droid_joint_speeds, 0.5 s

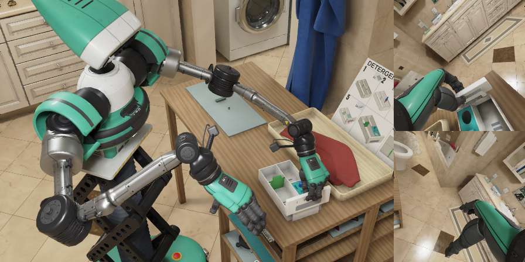R joints 75 59 -49 103 -116 88 -145, 535 -278 389, 0 0 -100, 100 0 0, 96, tips 15 -12 123, 21 106 124, 4 106 125, -13 107 122, -28 104 102. L joints 66 23 -68 54 -101 50 158, 640 101 118, -1 -1 -100, -72 70 0, 8, tips 15 -34 125, 23 -57 126, 6 -58 125, -10 -43 56, -22 -42 51. Torso joints 344. Base. Camera 774 -922 1196, -35 70 -62, 91 40 -7

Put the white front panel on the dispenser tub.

[0.00, 0.00, 0.00, 0.00, 0.00, 0.00, 0.00, 0.00, 0.000, 0.000, 0.000, 0.000, 0.000, 0.000, 0.000, 0.000, 0.000, 0.000, 0.000, 0.000, 0.000, 0.000, 0.000, -0.02, -0.04, 0.00, -0.08, 0.01, -0.03, -0.06, 1.00, 0.000, 0.000, 0.000, 0.000, 0.000, 0.000, 0.000, 0.000, 0.000, 0.000, 0.000, 0.000, 0.000, 0.000, 0.000, 0.000, 0.000, 0.000, 0.000]
